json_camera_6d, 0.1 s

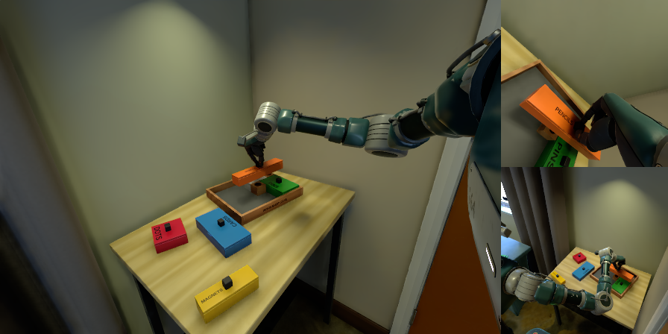R 30 -19 846, 28 77 58, -63 -31 71, 4, tips 15 34 124, 15 62 125, 7 44 74, -10 40 66, -20 36 58. Base. Camera 1211, -6 -92 -39
{"arm": {"position": [0.030, -0.019, 0.846], "rotation": [-0.725, 0.564, -0.396, -0.629, -0.307, 0.714], "gripper": 0.004, "thumb": [0.015, 0.034, 0.124], "index": [0.015, 0.062, 0.125], "middle": [0.007, 0.044, 0.074], "ring": [-0.010, 0.040, 0.066], "little": [-0.020, 0.036, 0.058]}, "base": [0.000, 0.000, 0.000]}

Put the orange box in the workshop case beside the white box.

{"arm": {"position": [-0.007, -0.032, 0.884], "rotation": [-0.735, 0.563, -0.377, -0.615, -0.321, 0.720], "gripper": 0.000, "thumb": [0.015, 0.037, 0.124], "index": [0.015, 0.059, 0.124], "middle": [0.006, 0.043, 0.074], "ring": [-0.010, 0.040, 0.066], "little": [-0.020, 0.037, 0.058]}, "base": [0.000, 0.000, 0.000]}
